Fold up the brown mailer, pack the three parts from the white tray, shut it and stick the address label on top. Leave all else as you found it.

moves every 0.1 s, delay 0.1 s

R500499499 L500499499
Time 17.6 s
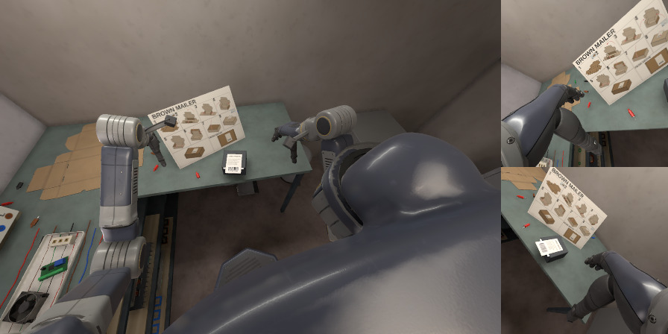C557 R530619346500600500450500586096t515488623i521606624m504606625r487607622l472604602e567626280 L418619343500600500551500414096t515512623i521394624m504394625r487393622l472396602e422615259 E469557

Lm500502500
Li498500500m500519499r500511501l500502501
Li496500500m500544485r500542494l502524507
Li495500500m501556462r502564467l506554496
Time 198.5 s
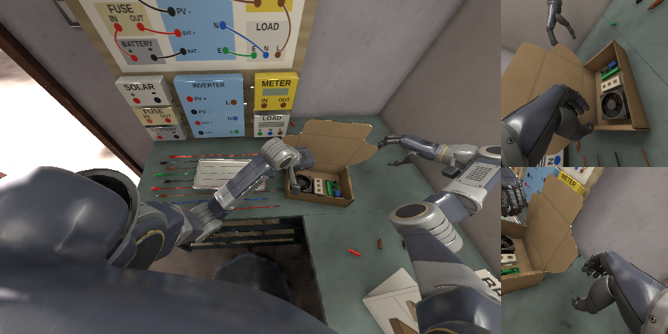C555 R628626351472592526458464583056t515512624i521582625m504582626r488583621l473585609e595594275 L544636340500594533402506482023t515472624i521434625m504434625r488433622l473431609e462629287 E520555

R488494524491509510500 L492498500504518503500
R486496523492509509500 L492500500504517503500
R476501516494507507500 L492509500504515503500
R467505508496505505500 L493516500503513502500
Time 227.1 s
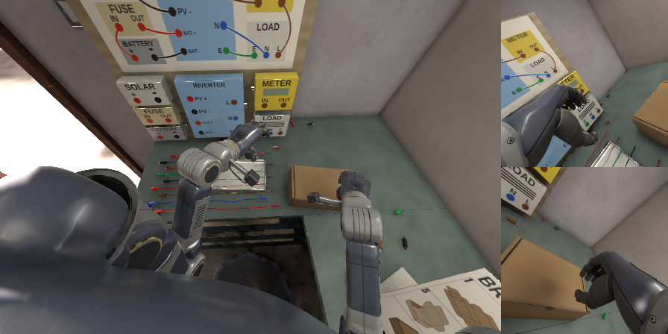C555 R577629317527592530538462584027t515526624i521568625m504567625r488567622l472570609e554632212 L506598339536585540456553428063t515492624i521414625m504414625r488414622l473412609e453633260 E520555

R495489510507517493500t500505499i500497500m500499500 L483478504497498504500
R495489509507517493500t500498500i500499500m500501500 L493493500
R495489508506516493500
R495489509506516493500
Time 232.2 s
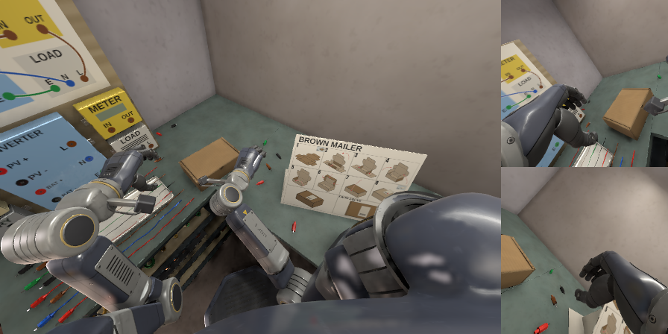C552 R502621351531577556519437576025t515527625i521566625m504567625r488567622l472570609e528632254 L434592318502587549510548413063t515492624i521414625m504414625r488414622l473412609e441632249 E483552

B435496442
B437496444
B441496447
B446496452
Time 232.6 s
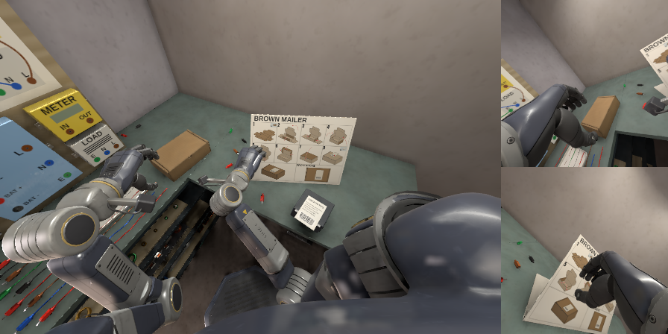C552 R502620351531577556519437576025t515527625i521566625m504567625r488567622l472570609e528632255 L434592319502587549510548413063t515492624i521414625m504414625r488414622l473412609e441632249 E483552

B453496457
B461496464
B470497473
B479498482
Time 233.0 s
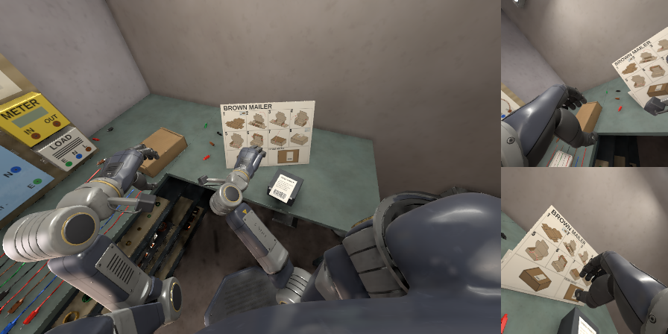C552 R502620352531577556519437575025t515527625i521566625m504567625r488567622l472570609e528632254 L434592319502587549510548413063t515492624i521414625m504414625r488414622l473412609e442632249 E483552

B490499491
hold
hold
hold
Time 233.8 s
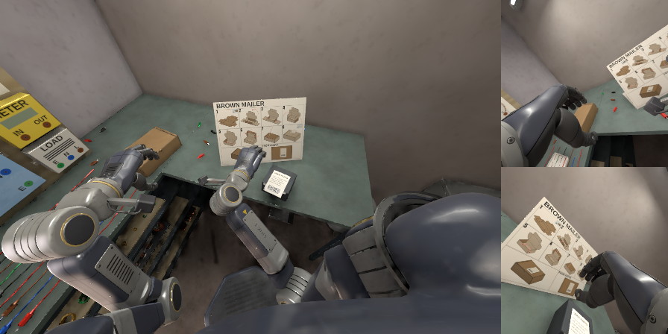C552 R502621350532576556520437575025t515527625i521566625m504567625r488567622l472570609e530632251 L434592319502587549510548413063t515492624i521414625m504414625r488414622l473412609e443632247 E483552

R512519457516504498500
R513519457515504498500e547498519
R513520456514505498500e532496512
R513521455514505498500e522497507
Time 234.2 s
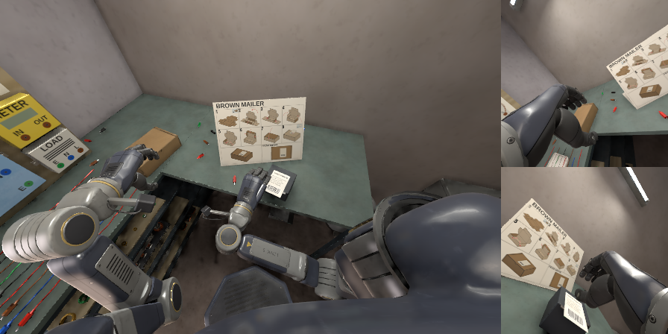C552 R507629332538561570521421557025t515527625i521566625m504567625r488567622l472570609e554634258 L434592319502587549510548413063t515492624i521414625m504414625r488414622l473412609e443632247 E483552

R509517468511503498500e511498503
R507513483506503499500e504499500
R507511489504502499500e502500500
R506511490504502499500e502500497
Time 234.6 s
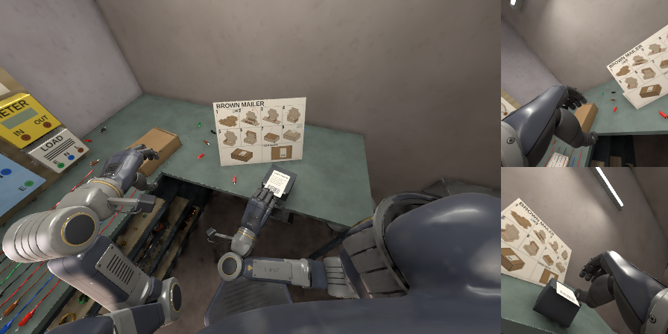C552 R511635321542549577521413544025t515527625i521566625m504567625r488567622l472570609e561633260 L434592319502587549510548413063t515492624i521414625m504414625r488414622l473412609e443632247 E483552

R506511490505502499500e501500492
R507512492505501500500e501500488
R511520506503501500500e503499489
R514527519
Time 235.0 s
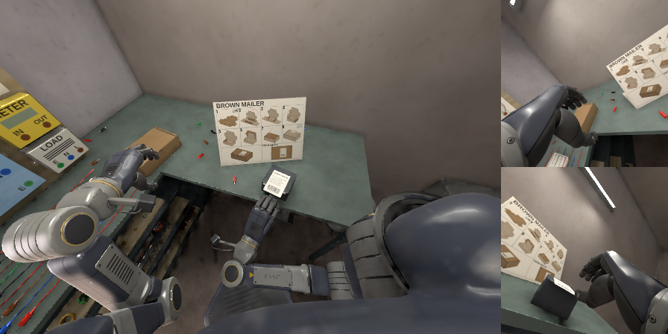C552 R514641318544543579521410537025t515527625i521566625m504567625r488567622l472570609e562633257 L434592319502587549510548413063t515492624i521414625m504414625r488414622l473412609e443632247 E483552

R511519515
R504506504
R500500499
hold
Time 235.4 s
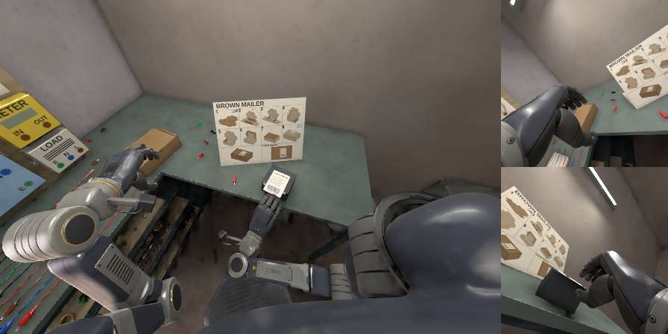C552 R518648323544542579521409537025t515527625i521566625m504567625r488567622l472570609e563632255 L434592319502587549510548413063t515492624i521414625m504414625r488414622l473412609e443632247 E483552

hold
hold
hold
R500499500
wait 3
R505501510
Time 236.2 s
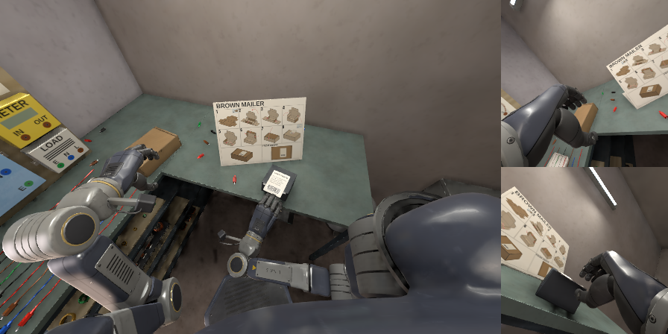C552 R517647323544543579521409537025t515527625i521566625m504567625r488567622l472570609e563632255 L434592319502587549510548413063t515492624i521414625m504414625r488414622l473412609e443632247 E483552

R510503520501500500500
R512503521
R510501517
R507500510
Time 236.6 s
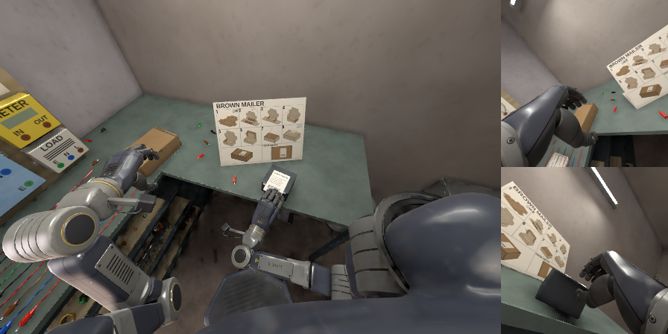C552 R521648330545542579521409536025t515527625i521566625m504567625r488567622l472570609e564632253 L434592319502587549510548413063t515492624i521414625m504414625r488414622l473412609e443632247 E483552

R504500505
hold
hold
Rt500505500i500496500m500496500r500496500l500495500
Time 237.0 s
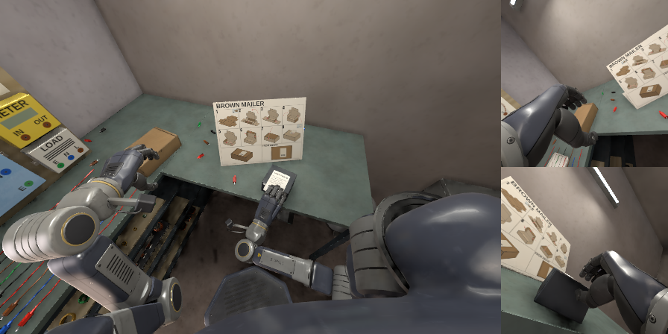C552 R523649333544542579521409536025t515527625i521566625m504567625r488567622l472570609e564632253 L434592319502587549510548413063t515492624i521414625m504414625r488414622l473412609e443632247 E483552

Rt500506500i500495500m500495500r500495500
Rr500495500l500494500
Rt500505500i500495500m500495500r500495500l501494500
Rt500505500i500495500m500495500r500495500l501494500
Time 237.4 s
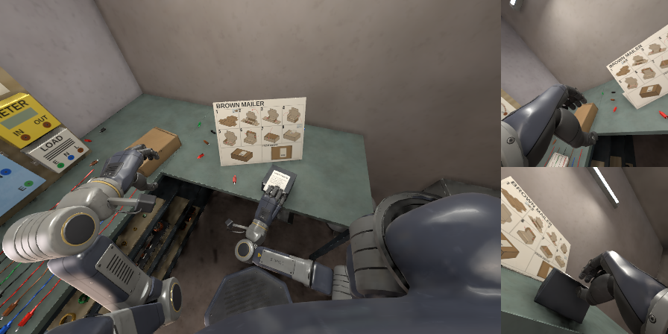C552 R523649333544542579521409536015t515532625i521562625m504562625r488562622l472564609e564632253 L434592319502587549510548413063t515492624i521414625m504414625r488414622l473412609e443632247 E483552

Rt500505500i500495500m500495500r500495500l500494500
Rt500505500i500495500m500495500r500495500l500494500
Rt500505500i500495500m500495500r500495500l500494500
Rt500505500i500495500m500495500r500495500
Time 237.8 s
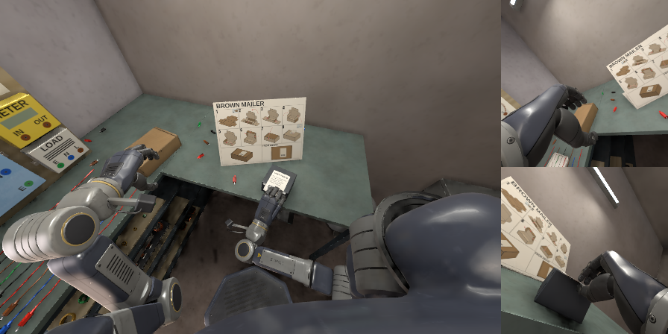C552 R523649333544542579521409536003t515538625i521556626m504556625r488556622l472557610e564632253 L434592319502587549510548413063t515492624i521414625m504414625r488414622l473412609e443632247 E483552

Rt500505500i500495500m500495500r500495500
Rt500506498i500497499m500499499r500495500l500497500
Rt501511495i499495497m500498498
R501500500t501515493i499493496m500498497r500497499
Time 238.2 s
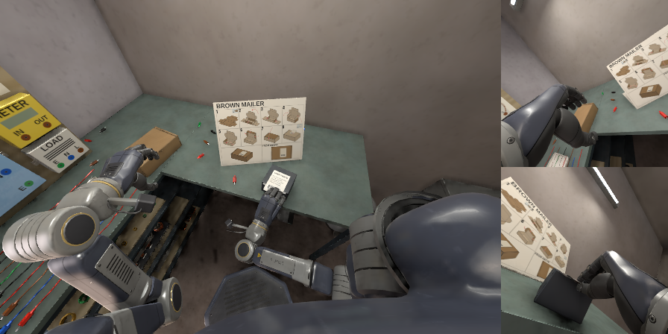C552 R523648333544542579521409536000t515539625i521553626m504554626r487552622l472552610e564632253 L434592319502587549510548413063t515492624i521414625m504414625r488414622l473412609e443632247 E483552

R501498500t501514494r500496498
R500495500t501514496i500492497m500496499l500498500
R500493498
R499490496
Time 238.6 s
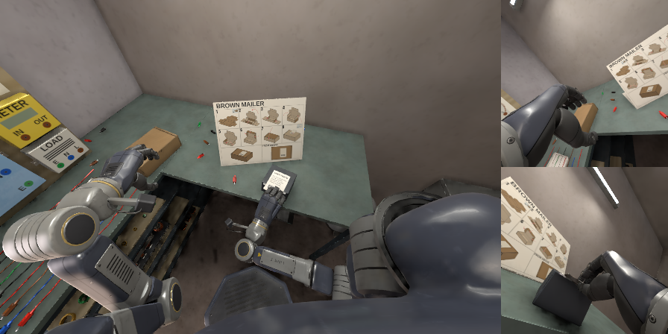C552 R523647333545542579521409536000t515541624i521553625m504553625r487551622l472550610e564632253 L434592319502587549510548413063t515492624i521414625m504414625r488414622l473412609e443632247 E483552

R496486492501500499500
R493481487503500498500i499491497m501495498
R492476484504500498500
R491473483504500498500
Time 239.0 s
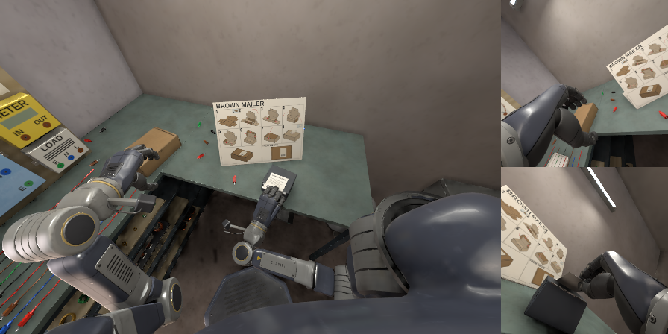C552 R521640329545539580519408534000t515543624i522553626m504554626r487548621l472549610e565632253 L434592319502587549510548413063t515492624i521414625m504414625r488414622l473412609e443632247 E483552

R491472481504500498500
R491471481504500499500
R490471481504500499500
R490473482503500498500
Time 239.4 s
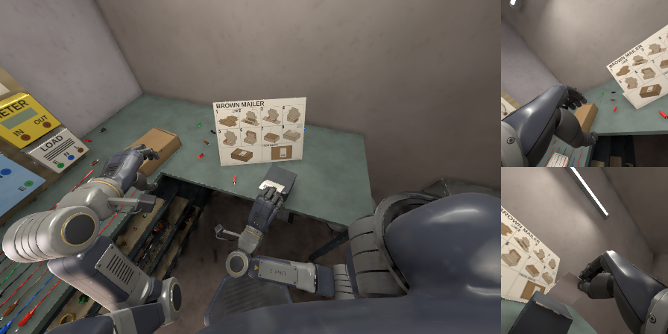C552 R516627322546533582517406529000t516543624i522553626m504554626r487548621l472549610e565632254 L434592319502587549510548413063t515492624i521414625m504414625r488414622l473412609e443632247 E483552

R495483489
R499494496
R500499499501500500500
hold
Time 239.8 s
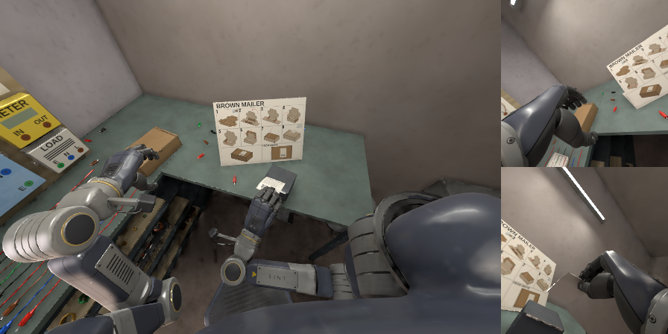C552 R514621318547531583515405527000t516543624i522553626m504554626r487548621l472549610e564632255 L434592319502587549510548413063t515492624i521414625m504414625r488414622l473412609e443632247 E483552

R499499501501499500500 L500502502499501500500t500494500i500504500m500504500r500504500l500502500
R488490512500494500500 L497515517496506501500t500487500i500512500m500512500r500512500l500510500
R478481525500488500500 L495528532493511503500t500487500i500512500l500510500
R473478530500485500500 L494533539491513503500t500489500i500512500m500512500r500512500l499509499
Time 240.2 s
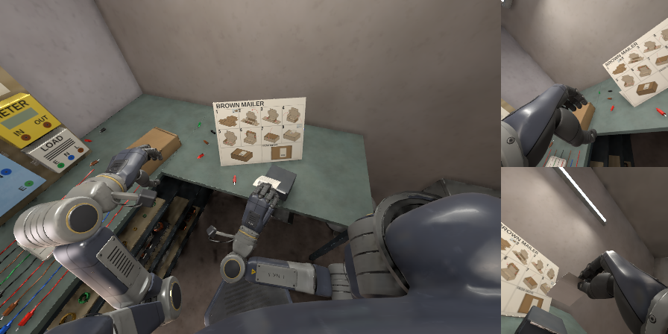C552 R510618322541531586514405528000t516543624i522553626m504554626r487548621l472549610e563632256 L433597324504590544503544410048t515485624i521421626m504421625r488421622l473418610e443632248 E483552

R473478530500484500500 L494533540491514503500t500499500i500501500m500499500r500505500l499506499
R473477530501484500500 L494534540491514504500t500495499i500503499m500501500r500504500l500506500
R473476529501484500500 L495531536492513503500t500498500i500502500m500503500
R473477529500484500500 L497518521496508502500m500504500r500502500l500502500
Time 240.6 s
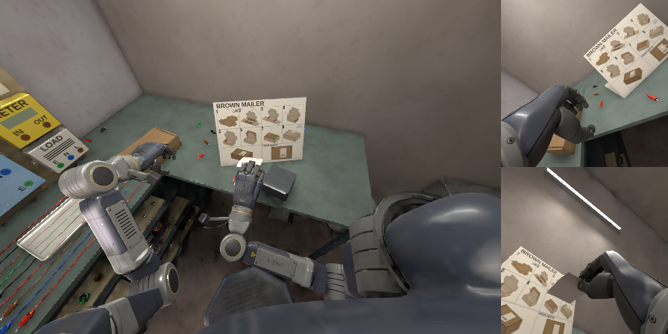C552 R497608336520531593507405530000t516543624i522553626m504554626r487548621l472549610e559633254 L431613341507595529482530406036t515478624i521428625m504426625r488429622l472427609e440629255 E483552

R473477530500484500500 L499505506t500502500i500499500m500501500
R473476530501484500500 Lt500497500i500502500m501500500
R473476530501484500500 Lt500499500i500501500m500502500
R473477531500484500500 Lt500497500i500503500m500501500
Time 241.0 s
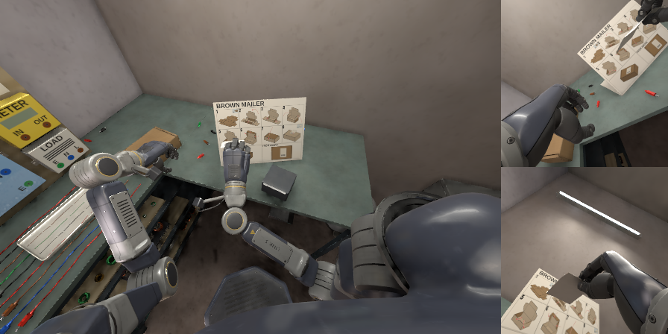C552 R484598350498531595499405531000t516543624i522553626m504554626r487548621l472549610e551634255 L430616345507596527477528407032t515476624i521430625m504429625r488430622l472428609e439628258 E483552

R473477531500484500500 L501500500t500493499i500504499m500502500
R473477531500484500500 Lt500501500i501500500
R474477531500484501500 Li500499500
R475479529500485501500t501511496i498491496m500495497
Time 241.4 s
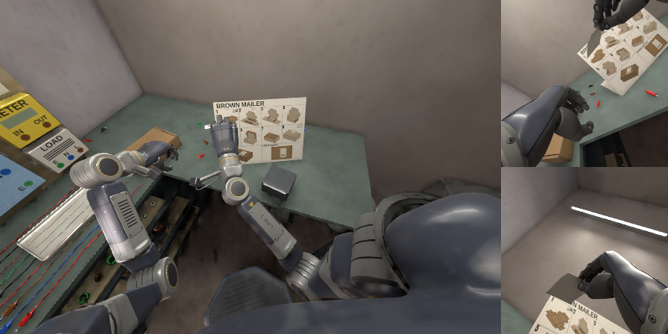C552 R471589364476531592492405530000t516543624i522553626m504554626r487548621l472549610e538634260 L430616345507596527477528407026t515473624i521432625m504431625r488430622l472428609e439628258 E483552

R477479526500486500500
R478479526501487501500e484491535
R478478526501487501500
R482482523500489500500
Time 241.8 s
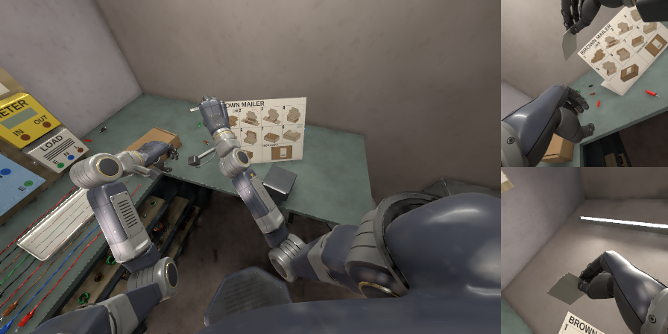C552 R460580377458531585487405527000t515542624i521553626m504553625r487548621l472549610e527631272 L430616345507596527477528407030t515476624i521431625m504431625r488430622l472428609e439628258 E483552

R491491513500493500500
hold
hold
hold
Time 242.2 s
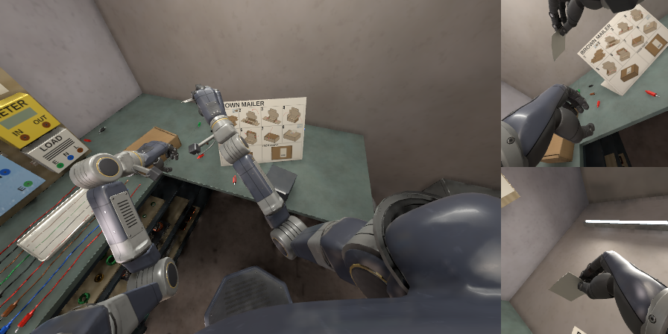C552 R456576381451531581484405526000t515542624i521553626m504553625r487548621l472549610e529628284 L430616345507596527477528407030t515476624i521431625m504431625r488430622l472428609e439628257 E483552

hold
hold
L500500500
L500500500
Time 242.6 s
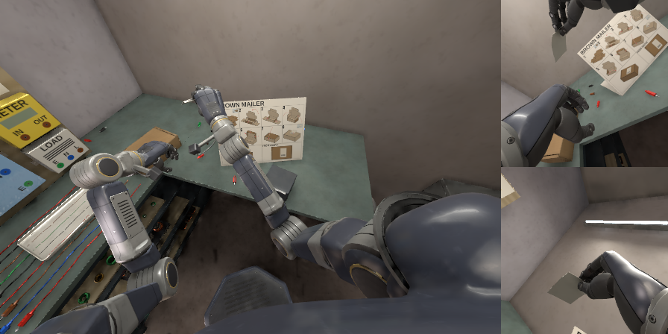C552 R456576381451531581484405526000t515542624i521553626m504553625r487548621l472549610e529628284 L430616345507596527477528407030t515476624i521431625m504431625r488430622l472428609e439628258 E483552

R501499499 L500499500
hold
hold
hold
B504503501
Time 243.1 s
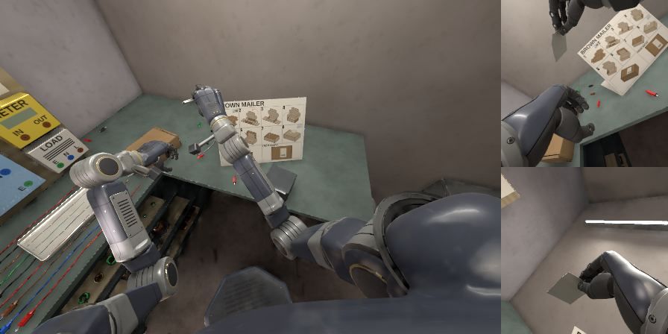C552 R456576381451531581484405526000t515542624i521553626m504553625r487548621l472549610e529628284 L430616345507596527477528407030t515476624i521431625m504431625r488430622l472428609e439628258 E483552

B511509504
B521517508
B530525511
B537531513
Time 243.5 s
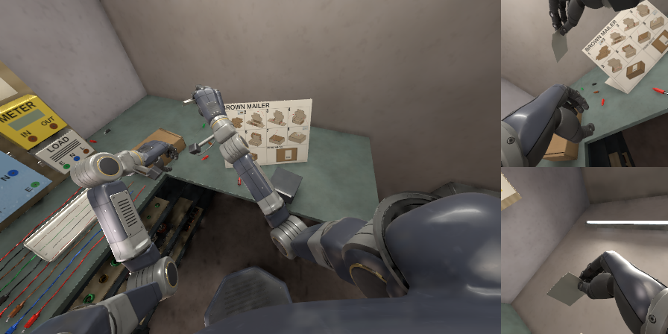C552 R455576382450530581485405526000t515542624i521553626m504553625r487548621l472549610e529628284 L429615346507596528477528407030t515476624i521431625m504431625r488430622l472428609e439628258 E483552

B542536515
B546539517
B547540518
B546539517
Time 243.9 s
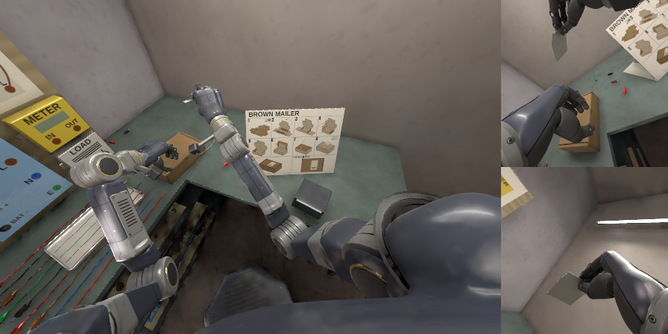C552 R456576382450531581484405526000t515542624i521553626m504553625r487548621l472549610e532627282 L430616345507596527477528407030t515476624i521431625m504431625r488430622l472428609e442628256 E483552

B543536516
B538532514
B531526512
R504498497 B523520509
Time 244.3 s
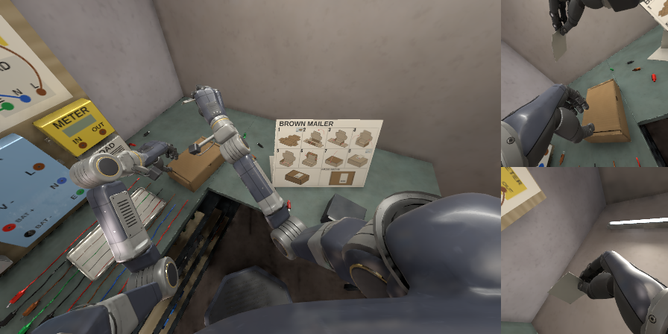C552 R456577381451531581484405526000t515542624i521553626m504553625r487548621l472549610e532628282 L430616345507596527477528407030t515476624i521431625m504431625r488430622l472428609e442628256 E483552

B514512506
B506504502
hold
hold
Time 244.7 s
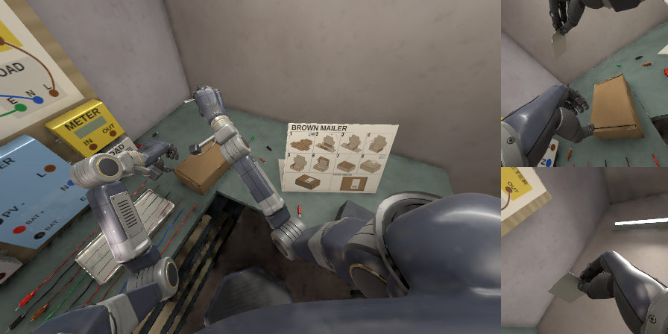C552 R457576381451531581484405526000t515542624i521553626m504553625r487548621l472549610e531628283 L431616345507596527477528407030t515476624i521431625m504431625r488430622l472428609e440628257 E483552

hold
hold
hold
hold
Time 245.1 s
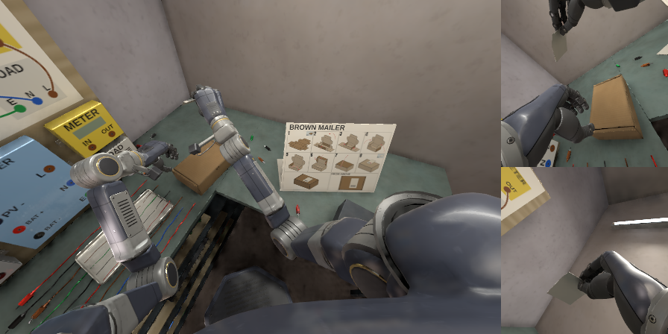C552 R456576381451531581484405526000t515542624i521553626m504553625r487548621l472549610e529628284 L430616345507596527477528407030t515476624i521431625m504431625r488430622l472428609e439628258 E483552

hold
hold
hold
R500519499500495500500 L498513515495503502500
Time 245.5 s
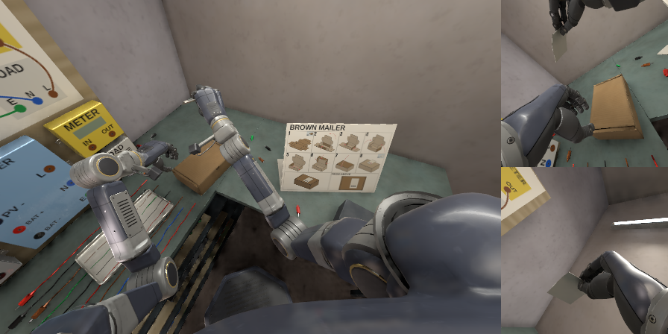C552 R456576381451531581484405526000t515542624i521553626m504553625r487548621l472549610e529628284 L430616345507596527477528407030t515476624i521431625m504431625r488430622l472428609e439628258 E483552

R499538500500491500500 L495527531490506503500
R500546502500489500500 L495531537489507504500
R500545500500488500500 L495531536489507504500
R500545499500489500500 L495531535489507504500
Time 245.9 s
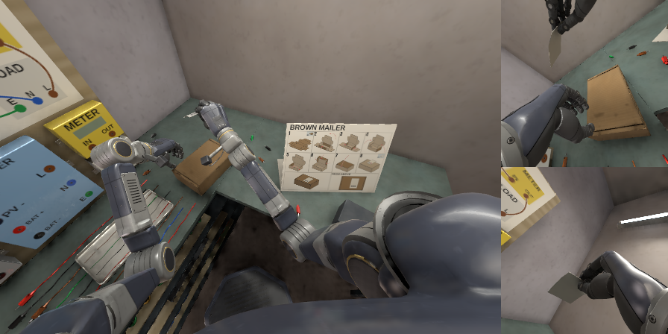C552 R455595381439531573480405523000t515542624i521553626m504553625r487548621l472549610e539630282 L428629359504599510467511406030t515476624i521431625m504431625r488430622l472428609e436621269 E483552

R499544498500489500500 L495528532490506504500
R499544499500489500500 L497517518494503503500
R499544500500489500500 L498505505
R499543499500488500500
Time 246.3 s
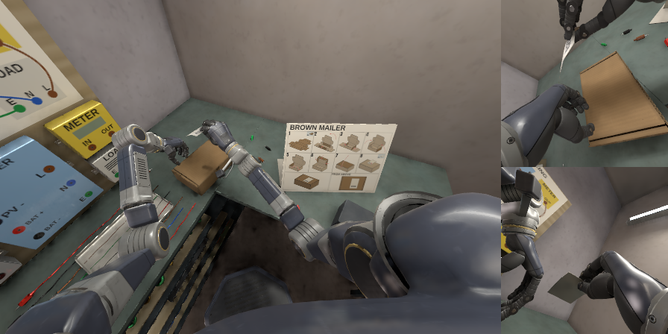C552 R454613381429530563477405520000t515542624i521553626m504553625r487548621l472549610e543630283 L426637368500600500461500408030t515476624i521431625m504431625r488430622l472428609e433615277 E483552

R499539499500489500500
R499524499
hold
hold
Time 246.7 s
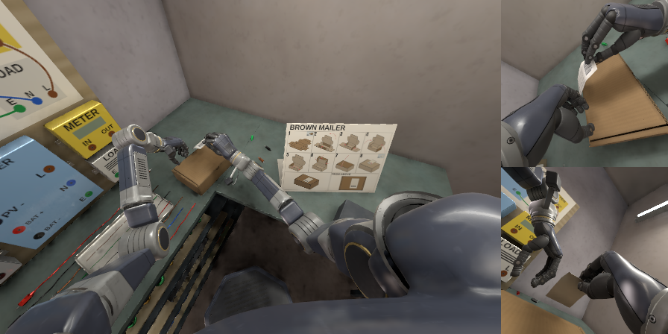C552 R453626380421530554475405517000t515542624i521553626m504553625r487548621l472549610e543628287 L426637368500600500462500408030t515476624i521431625m504431625r488430622l472428609e433615277 E483552

hold
R501499499
hold
hold
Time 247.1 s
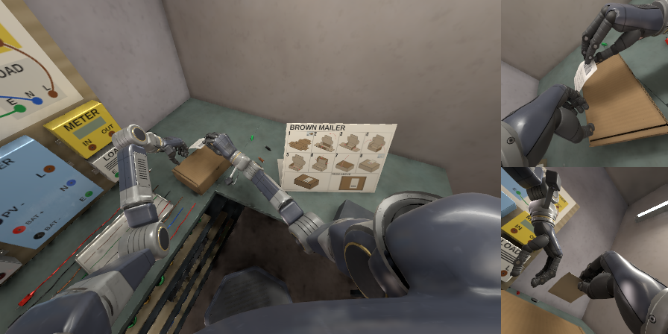C552 R453626381422531554475405517000t515542624i521553626m504553625r487548621l472549610e543628287 L426637368500600500462500408030t515476624i521431625m504431625r488430622l472428609e433615277 E483552

R500499499500499500500 L501499499
hold
hold
hold
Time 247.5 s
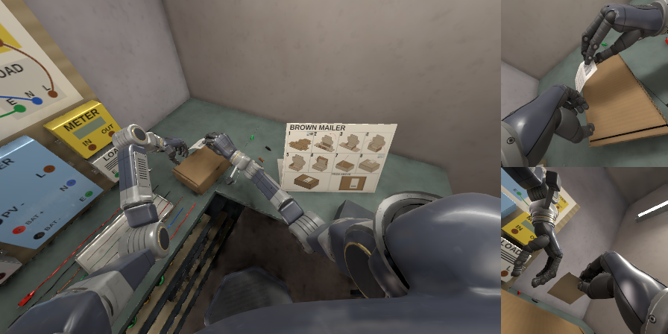C552 R453626381421531553475405517000t515542624i521553626m504553625r487548621l472549610e543628287 L426637368500600500462500408030t515476624i521431625m504431625r488430622l472428609e433615277 E483552

R505513494500501500500
R509525491500502499500
R508524492499501498500
R506518495498500497500 L503500501
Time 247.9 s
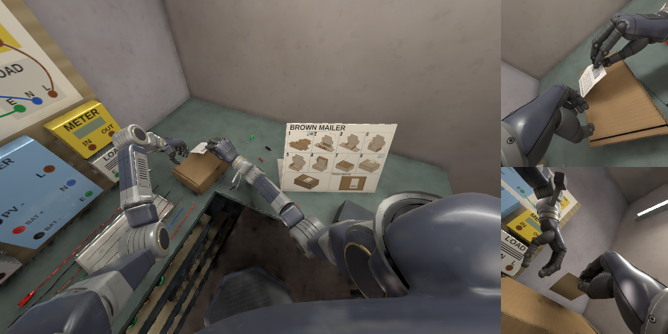C552 R456633378422532555474405518000t515542624i521553626m504553625r487548621l472549610e544629285 L426637368500600500462500408030t515476624i521431625m504431625r488430622l472428609e433615277 E483552

R506514496497500497500t500511496 L515502514
R506513495497500496500 L529504528
R506512495498500496500 L535505533
R506509496498500497500 L534507531
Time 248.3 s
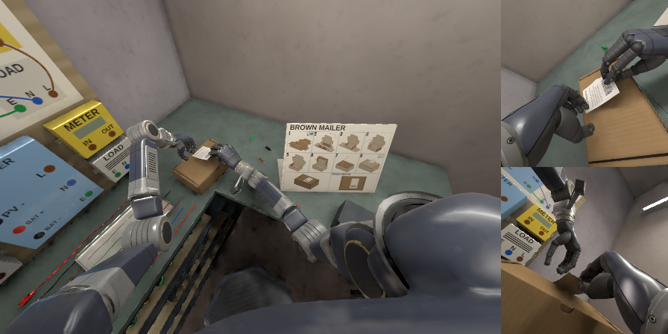C552 R458640377424538553469408522000t515542624i520553626m504553625r487548621l472549610e545630282 L435639377500600500461500408030t515476624i521431625m504431625r488430622l472428609e435612281 E483552

R503505497499500498500 L526513522
R501501498 L517518510
L508517503500500500500
Rt500508497i500493497m501497498 L503511500
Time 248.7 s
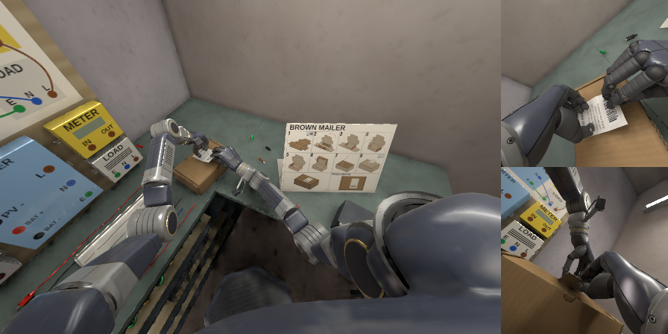C552 R459643376425541553467409523000t515542624i520553626m504553625r487548621l472549610e546631281 L445645385500600500461500408030t515476624i521431625m504431625r488430622l472428609e439607286 E483552

R500498499t500503499i500498499m500499499 L501507498
Rt500499500i500501500m500501500r500501500l500501500 Lt500497500i500501500
Rt500498500i500503500m500502500r500503500l500503500 Lt501493499i500503499m500501500
Rt500497500i500504500m500504500r500504500l500504500 Lt501488498i500505499m500502500
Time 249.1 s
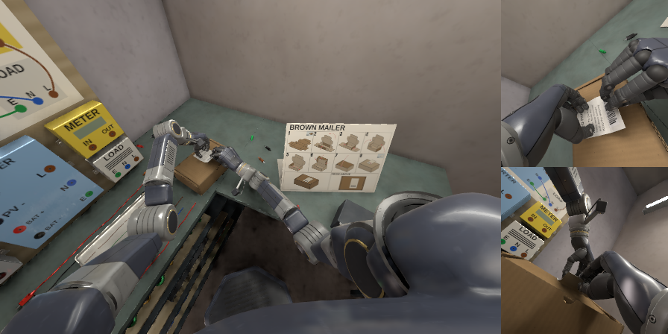C552 R459643376425541553467409523000t515540625i521553625m504554625r487548621l472550610e546631282 L445646386500600500461500408030t515477624i521431625m504431625r488430622l472428609e439606287 E483552

Rt500497499i500505500m500505500r500505500l500505500
Rt500491499i500508500m500507500r500511500l500513500 Lt501492499
R500499499t500491499i500506500l500511500 Lt501498500i500500501
R500499499t500491499r500509501l500507500 Lt500502501m500501501r500505500l500506500
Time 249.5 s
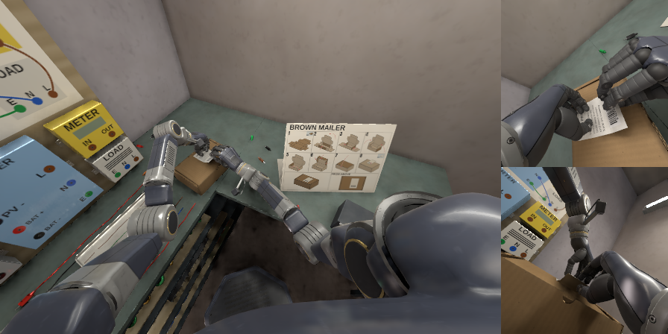C552 R459642376425540553467409523011t515534624i521560625m504560625r487556621l472559610e546631281 L445646386500600500461500408017t515467622i521436624m504433624r488430622l472428609e439606286 E483552

Rl500503500 Lt500504501i500499501r500507500l500508500
R500499499 Lt500505501i500498500
R501496498t501500500 Lt500506501m500499500
R503494497 Li500497501m500499501
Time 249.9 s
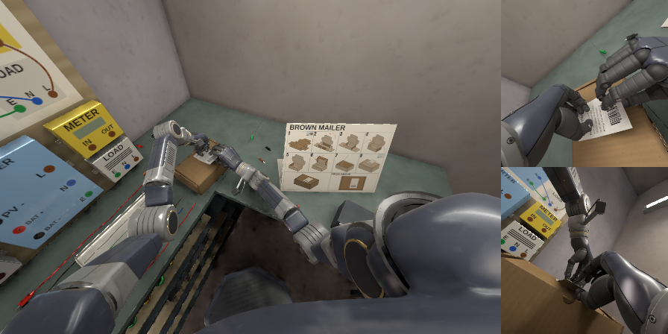C552 R459642376425540553467409523020t515527623i521563625m504562625r487563621l472564610e546631281 L445646386500600501461501408017t515467623i521436624m505434624r488437622l472435609e440606286 E483552

R506495495t501502500
R509495493t500504500 Lt499506502i500497501
R513493491 Li500496501m499496501r500493500l500492500
R517492488499500500500t500505500 Lt499503501
